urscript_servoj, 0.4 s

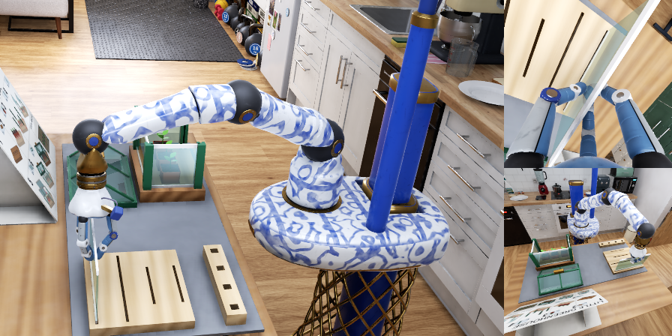R joints -30 56 -26 53 35 73 4, 640 248 996, -1 21 -98, 100 1 0, 1, tips 0 -11 147, 6 4 146, -6 4 146. Torso joints 577. Base. Camera 708 1489 1873, -27 -85 -46, -96 24 12
servoj([-0.5233, 0.9827, -0.4573, 0.9328, 0.6110, 1.2797, 0.0747])
rq_move(253)
set_thumb([0.000, -0.011, 0.147])
set_index([0.006, 0.004, 0.146])
set_middle([-0.006, 0.004, 0.146])
set_torso([0.577])
set_base([0.000, 0.000, 0.0000])

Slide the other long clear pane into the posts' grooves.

servoj([-0.4972, 0.8357, -0.4700, 0.9197, 0.5575, 1.4343, 0.0883])
rq_move(255)
set_thumb([0.000, -0.001, 0.142])
set_index([-0.004, -0.002, 0.140])
set_middle([0.003, -0.002, 0.140])
set_base([0.000, 0.000, 0.0001])
